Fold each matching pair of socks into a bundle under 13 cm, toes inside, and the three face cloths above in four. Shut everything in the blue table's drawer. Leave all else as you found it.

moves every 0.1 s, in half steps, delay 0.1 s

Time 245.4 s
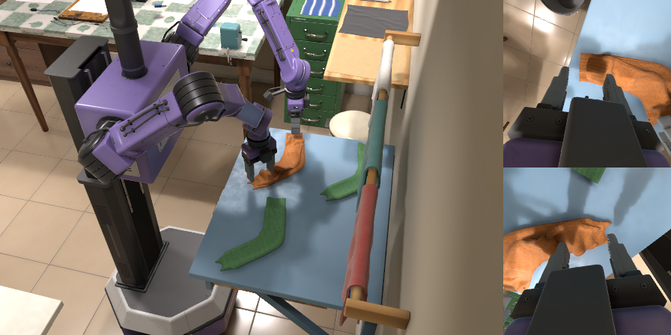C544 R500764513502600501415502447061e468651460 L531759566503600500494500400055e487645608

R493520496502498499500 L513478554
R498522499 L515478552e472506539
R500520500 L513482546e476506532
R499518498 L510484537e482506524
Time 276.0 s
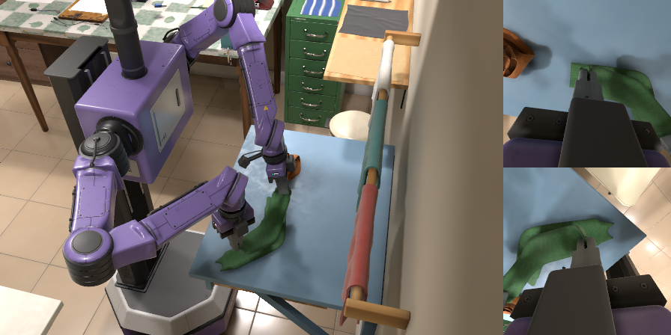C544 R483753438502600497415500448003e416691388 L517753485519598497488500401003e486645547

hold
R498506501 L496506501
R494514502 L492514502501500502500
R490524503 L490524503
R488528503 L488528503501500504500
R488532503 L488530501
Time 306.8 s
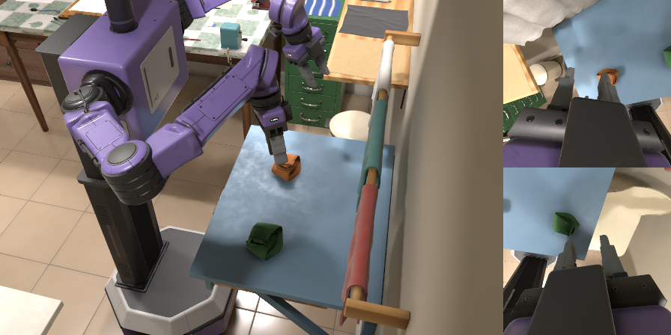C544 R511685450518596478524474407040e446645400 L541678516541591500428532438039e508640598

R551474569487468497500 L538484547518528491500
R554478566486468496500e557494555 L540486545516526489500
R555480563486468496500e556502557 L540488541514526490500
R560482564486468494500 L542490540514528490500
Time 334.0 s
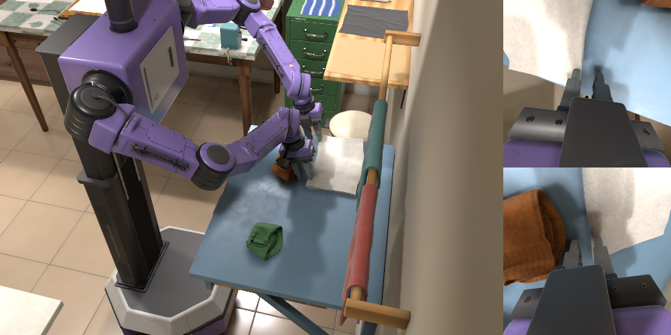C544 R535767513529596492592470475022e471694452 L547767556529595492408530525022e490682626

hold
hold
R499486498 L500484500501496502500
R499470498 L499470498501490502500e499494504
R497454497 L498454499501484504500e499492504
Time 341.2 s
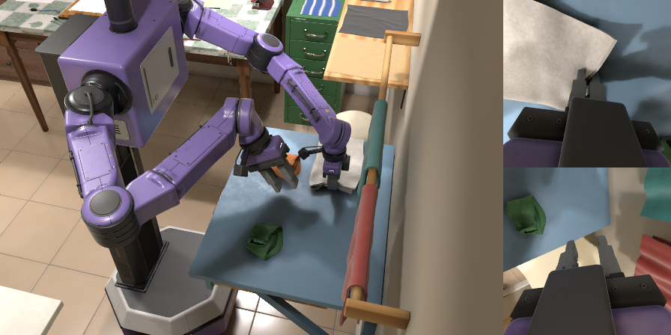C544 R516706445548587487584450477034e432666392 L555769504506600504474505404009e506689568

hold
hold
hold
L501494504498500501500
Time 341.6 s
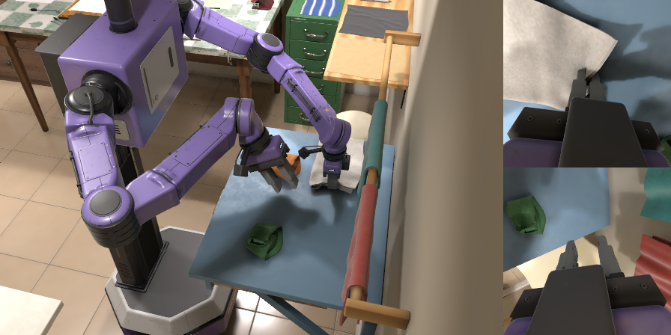C544 R516706445548587487584450477034e432666392 L555769504506600503473505404009e506689568

L502482506
L502472508496500501500e505494526
L502466506494500502500e505494526
L502462508494500502500
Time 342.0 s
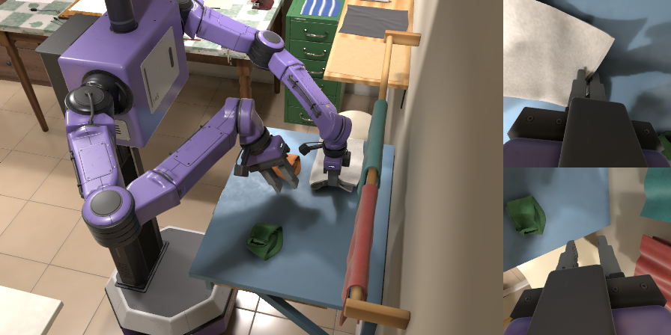C544 R516706445548587487584450477034e432667392 L556766505506600502473503404009e507688571

L502462508494500502500
L505462511
L504464515497500503500
L505464519497500503500
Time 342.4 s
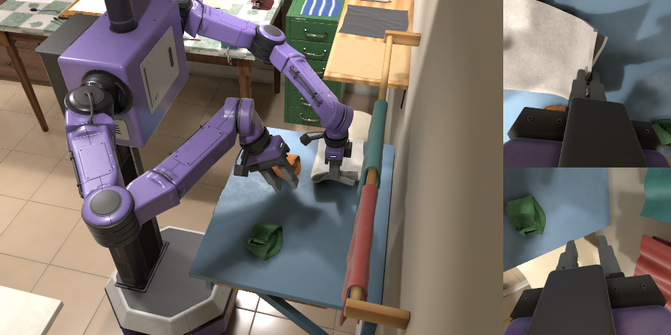C544 R516706445548587487584450477034e432666392 L556759507505600498473500404009e508686576

L506462523
L508464527498500501500e503490532
L509466531498500501500
L509470533
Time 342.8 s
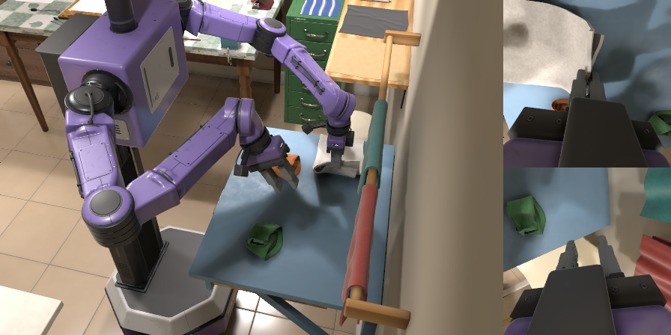C544 R516706445548587487584450477034e432666392 L557753511505600497473498404009e509683581

L509474533496500501500
L510478537
L511482540496500501500
L512484542496500501500e494498537
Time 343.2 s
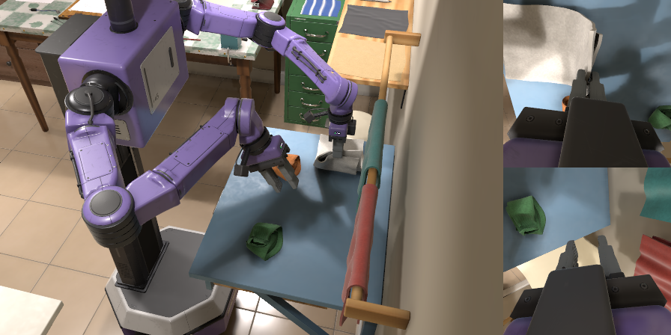C544 R516706445548587487584450477034e432667392 L559748517504600495473496404009e509681588

L511488545
L509490541497500503500
L510492535
L506494521
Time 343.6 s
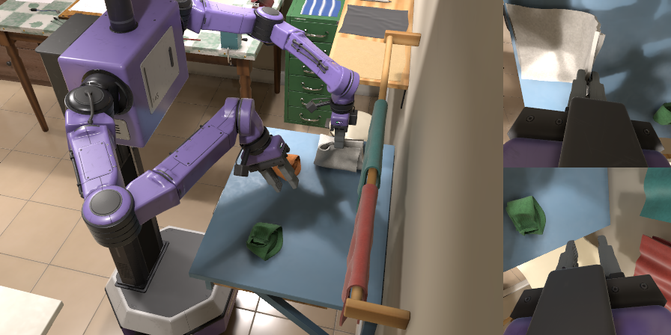C544 R516706445548587487584450477034e432666392 L561746525503600492474493404009e508680595

hold
hold
hold
hold
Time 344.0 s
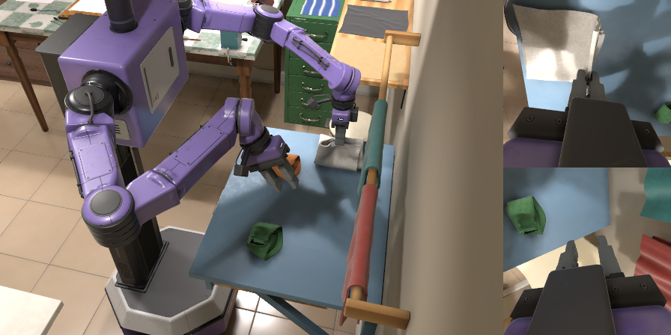C544 R516706445548587487584450477034e432666392 L562745527503600492474493404009e508680596

hold
hold
hold
L503502510498500501500
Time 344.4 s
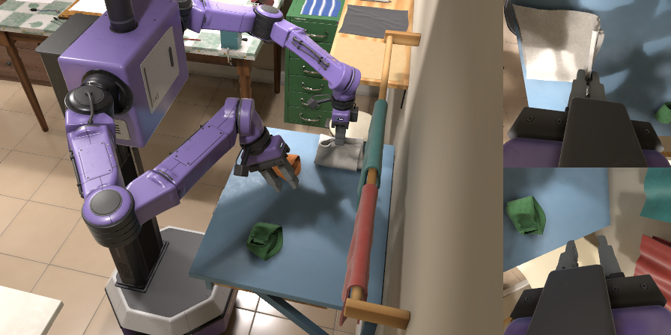C544 R516706445548587487584450477034e432666392 L562745527503600492474493404009e508680596

L506506521
L509508533496500501500
L510510537496500501500
L511510539496500501500e489508526
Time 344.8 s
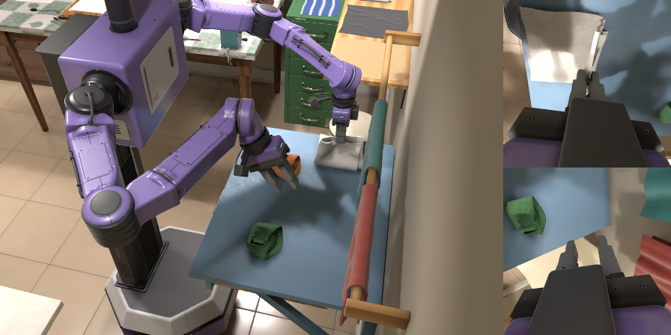C544 R516706445548587487584450477034e432666392 L563746531502600491474492404009e507680599

L511512540496500501500e488512524
L511514540496500501500
L511516539496500501500
L508520537494500502500
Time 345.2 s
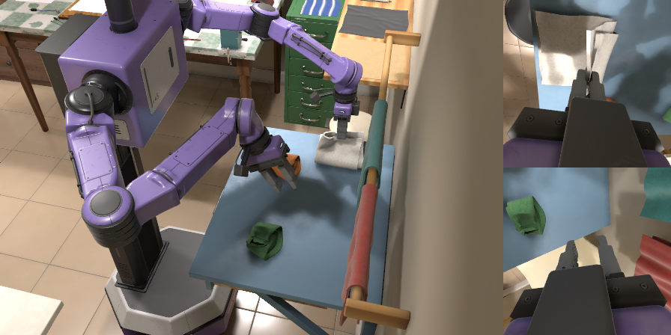C544 R516706445548587487584450477034e432666392 L565748538502599488474489404009e505681603

L510524535494500502500
L510530535494500500500
L509534533494500500500
L508536529
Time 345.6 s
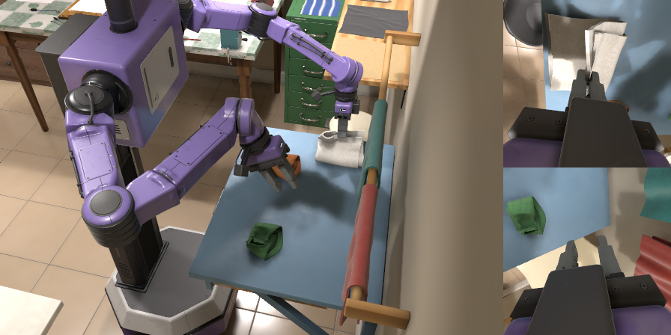C544 R516706445548587487584450477034e432666392 L566753544501599484474485405009e504683606

L507534525496500501500
L505532519496500501500
L505530517e494518500
L504528513498500501500
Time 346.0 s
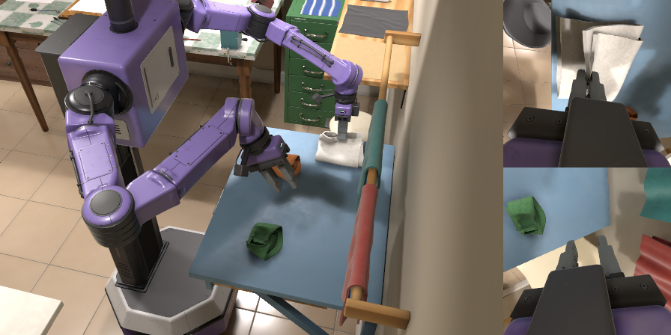C544 R516706445548587487584450477034e432666392 L568759549500598482474482405009e502684607

L501526512498500501500
L503522510
L502518508
L501512504
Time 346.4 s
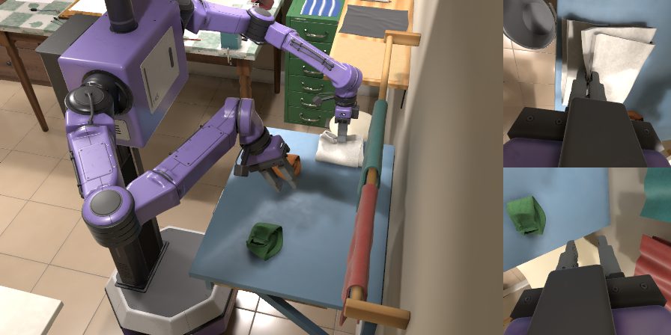C544 R516706445548587487584450477034e432667392 L568764551500598481474481405009e502687607

hold
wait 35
L500502506502500499500
L501502512504500499500
L503504518508500498500
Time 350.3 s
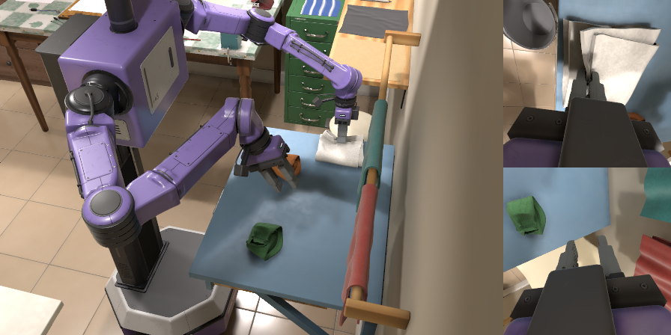C544 R516706445548587487584450477034e432667392 L568765551500598481474482405009e501687607

L504504515508500498500
L503504512
hold
hold
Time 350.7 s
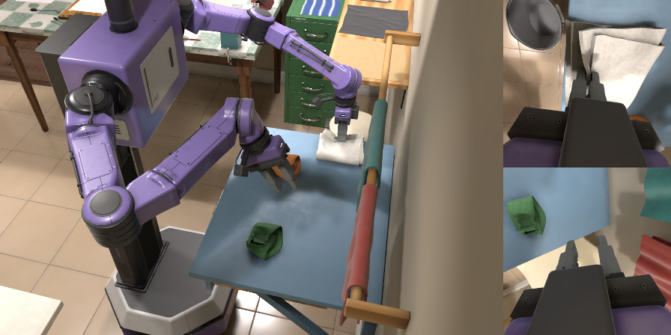C544 R516706445548587487584450477034e432667392 L569766554501599485474485405009e502687607

hold
L502500506506500498510
L503500510510500497515
L504500513513500496500
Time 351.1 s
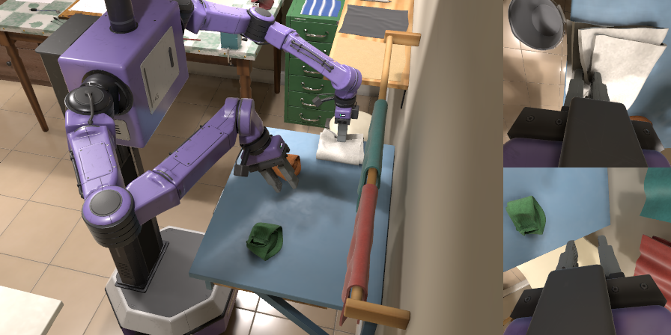C544 R516706445548587487584450477034e432667392 L569766555502599486474487404024e502687607

L504500515513500496500
L504500515513500496500
L505500517512500497500
L503500518512500497500
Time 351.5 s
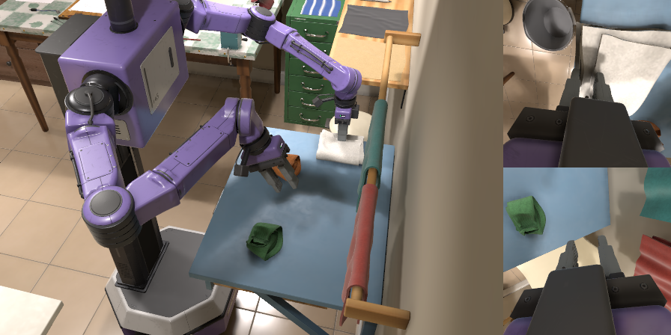C544 R516706445548587487584450477034e432667392 L570766557504600494473496404024e502686607

L503498518510500497500e498502501
L504498513508500498500
hold
hold
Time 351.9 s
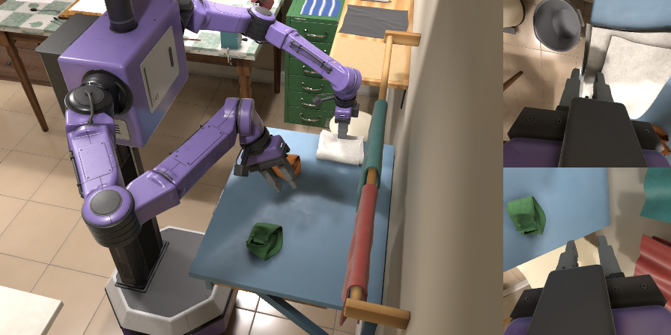C544 R516706445548587487584450477034e432666392 L571766560505600500473501404024e502686606

hold
L498488499
L495476497
L495464497502500499500
L495460497
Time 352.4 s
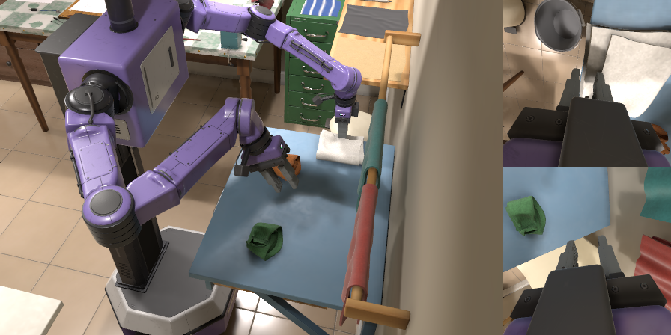C544 R516706445548587487584450477034e432666392 L570764560506600500473502404024e502685607

L495456495502500499500
L494456493
L490454488504502499500e502486508
L486452481504506499503e502488506
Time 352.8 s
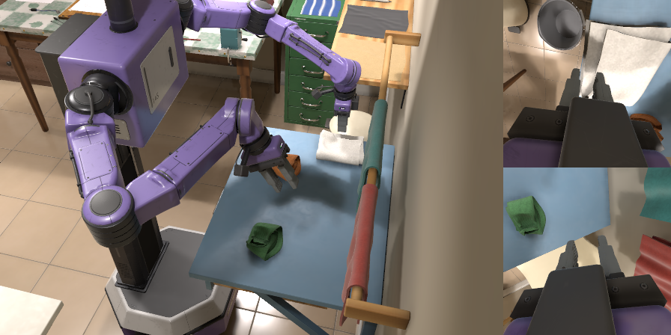C544 R516706445548587487584450477034e432666392 L569756559506600501473503404024e502681610

L479448469506512498500e503486503
L472444460506518498500e506482500
L465444450507524496500e509482495
L463442442509528495503e508484492
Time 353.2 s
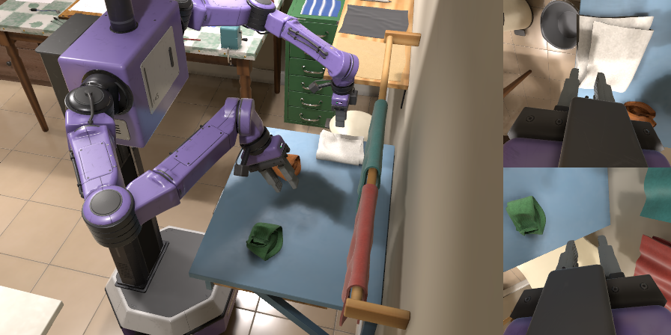C544 R516706445548587487584450477034e432667392 L566747554508600504468506406027e503679610

L459442435509530495500
L458442433509532493500
L456444433507532494500
L458446433507532494503
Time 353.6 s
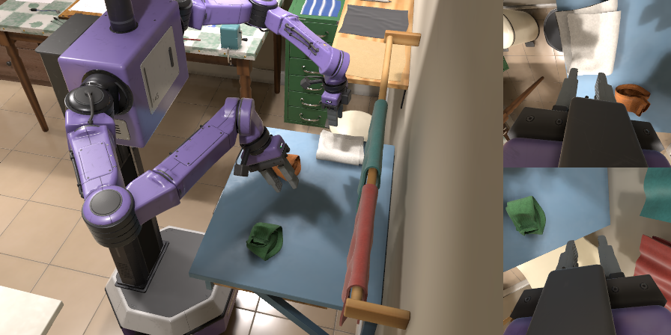C544 R516706445548587487584450477034e432666392 L559737543512599507451513414030e505675608

L459450437507530494500e515486471
L463456442507528494500e513492471
L470462452505524495500
L477470463503518497500
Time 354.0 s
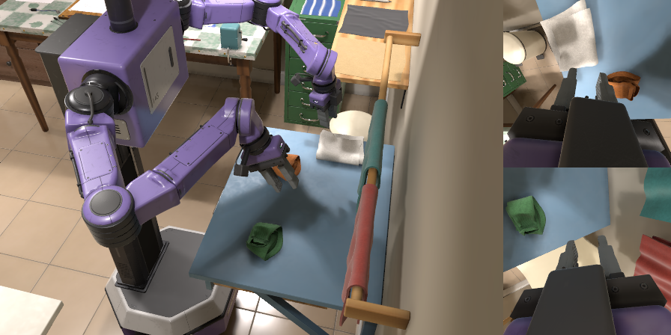C544 R516706445548587487584450477034e432666392 L552728532518598508436518425033e507672604

L485480477501512498500
hold
hold
hold
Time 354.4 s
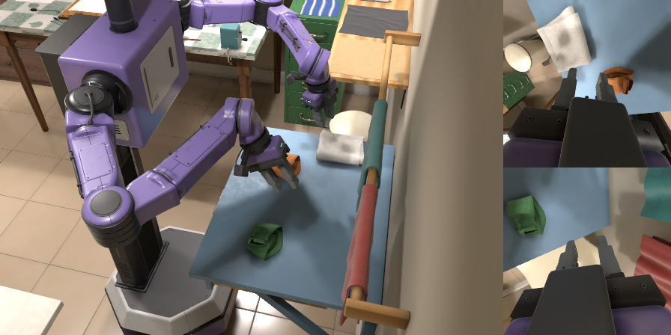C544 R516706445548587487584450477034e432666392 L549723527521597508430521431033e509671601

R506494498499500496500 L501490489504508499500
R512488497498500492500 L500480477507518496500
R515482496497500490500 L498468463509528493500
R518480497497500488500 L497462459508532492503
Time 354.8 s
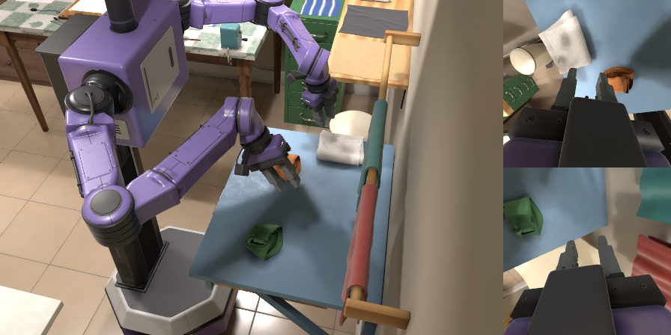C544 R517705445550585486582448477034e432666392 L549721524523597509426523437033e509670600

R522478496496500487500 L496458455510536491500e511488464
R524476497496500485500 L495456454509538489500e510490462
R524474497496500485500 L496454449509540489500e510488460
R526472495496500485500 L497452447509542487500e508486462
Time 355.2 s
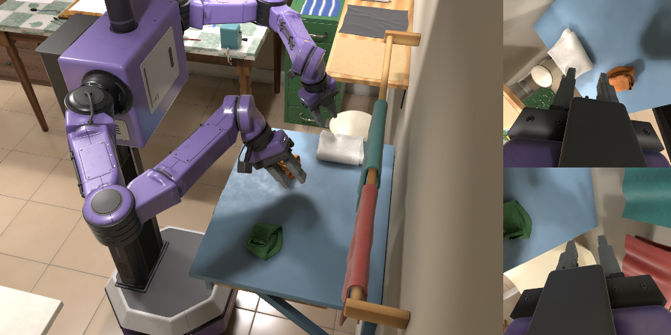C544 R521701444557581484578441478034e432666392 L548714516531595509416531456036e511668594

R526472495496500485500 L497450445508542485500e507486465
R526474495495500483500 L495450445508542485500e505488467
R526474497495500483500 L496450447506542486500e504490470
R524474497495500483500 L497452447506542484500e503496472
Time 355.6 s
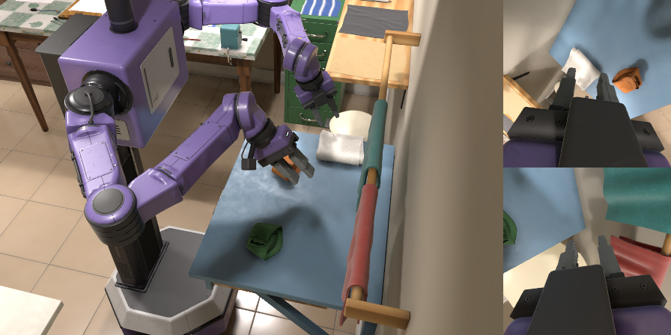C544 R526696443565574482571433480034e433666392 L547705506540591504410540481036e513665587

R524474495496500485500 L498454449504540484500
R522476496496500485500 L497458453502538485500
R522478496496500487500 L496460457503534487500
R520480497497500488500 L497464461501530487500
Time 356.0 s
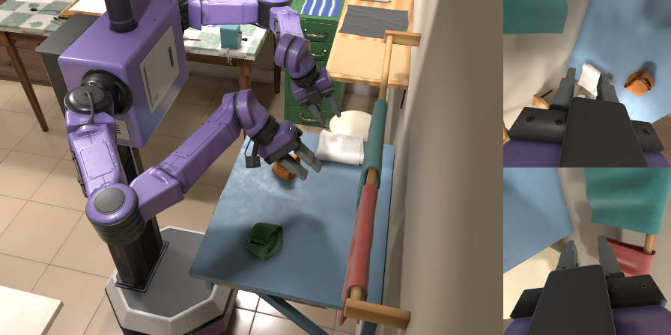C544 R530692443572567480565426482034e434666392 L547697497549587496413549505036e513664582

R516484498497500490500 L497470466501526489500e501500487
R514486498498500492500 L499476473500522492500e500508492
R508492500498500494500 L500484484
hold
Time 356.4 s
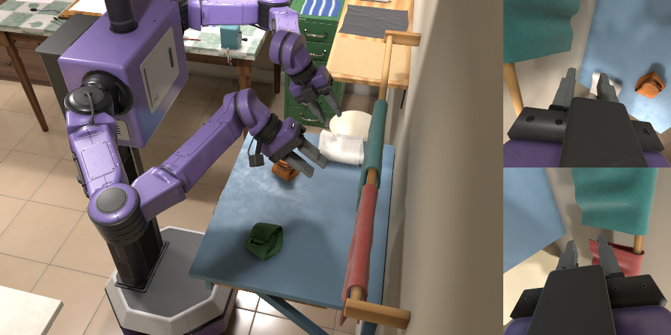C544 R533689442575563479560422483034e435666393 L547691491553584488418554518036e513664580

hold
hold
R506492498499500496500 L505486495499502498500
R513484496497500490500 L512472490
R524476495496500487500 L518458484499504496500
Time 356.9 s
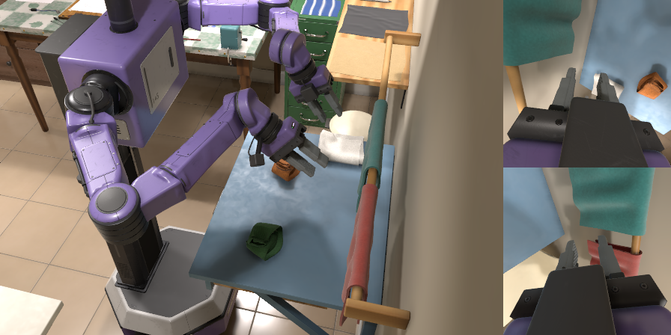C544 R533688442576561479559421483034e435666393 L547691491553584488418554519036e513664579

R528474496495500483500 L522454481499504496500
R530472496495500483500 L524450481498504494500e501482481
R529472494495500481500 L526452480498502494500e499484475
R527474494495500483500 L526458482498502494500e499490475
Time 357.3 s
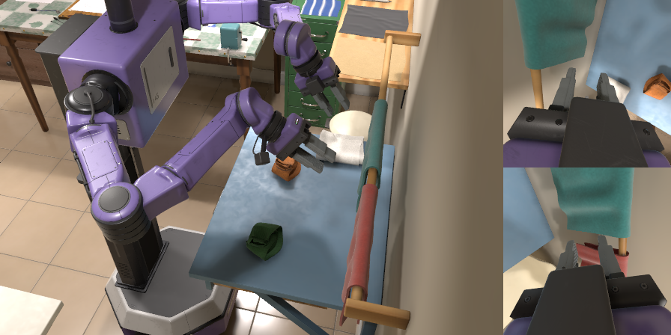C544 R538684441581553477551415485034e436666393 L550683488554583486420556521036e513660576

R527478492495500483500e502510501 L527464484
R525484493496500485500e508512506 L527476486499502496500
R527488492496500487500 L530482487
R527488494496500487500 L532486487
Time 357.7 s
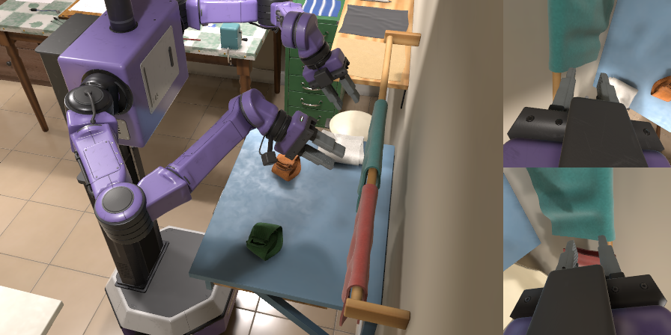C544 R543680440586544476542410488034e437667394 L555676485556581485422558521036e513658572

R525490493497500488500 L534488486
R525490493497500488500 L532490487499500498500
R523490494497500488500 L530490487
R523492494497500490500 L530492489
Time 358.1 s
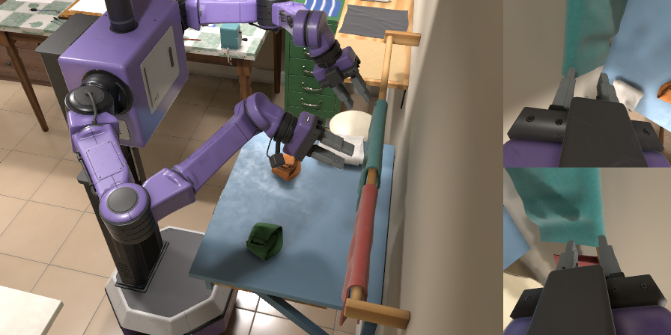C544 R548678439589537475536407490034e439668395 L561674482557581485422559522036e513656568

R519494495497500490500 L528492490
R517494495498498492500 L525494493499500498500e497502488
R513496496498500494500 L519494493e497504488
R510496497499500496500
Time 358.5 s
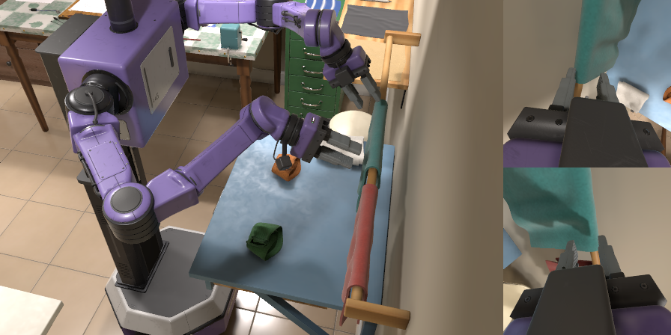C544 R552677438591531475530405491034e440668395 L566673480557581485422559521036e512655565

hold
hold
hold
hold
L500500500
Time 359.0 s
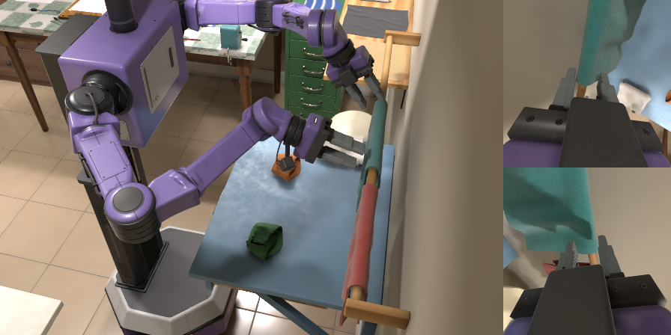C544 R553676437592530474529405492034e440669395 L568672480558580484423560521036e512656564

R502500499 L502502499
R506502498499500498500 L504506499498500499500
R510502499499500496500 L508510498497500497500
R514504498498500494500 L510512499
R516504498498500494500 L512514499499500496500
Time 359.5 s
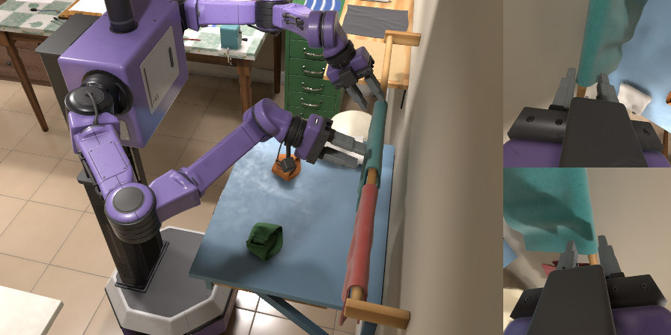C544 R554677437592529474528404492034e441669396 L568673479558579484423561521036e512656564

R517504495498500494500 L512516499498500494500
R517504495498500494500 L512516497
R517506495498498494500 L510516497498502494500
R515504496 L510512499
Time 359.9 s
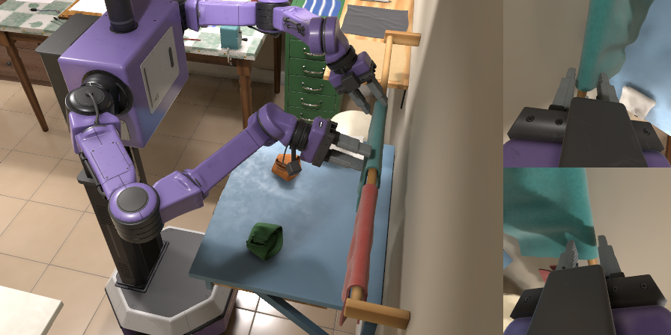C544 R557677436593525474524403493034e442670396 L570676479561578483425563520036e512658565

R513504496499500496500 L508512500499500496500
hold
R504502501499500498500
hold
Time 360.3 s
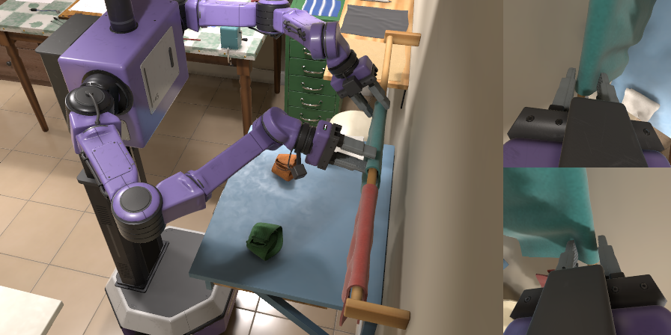C544 R559678436594523474522403494034e443670397 L572678479562576482427565520036e512659565

R500500500 L500500500
hold
hold
hold
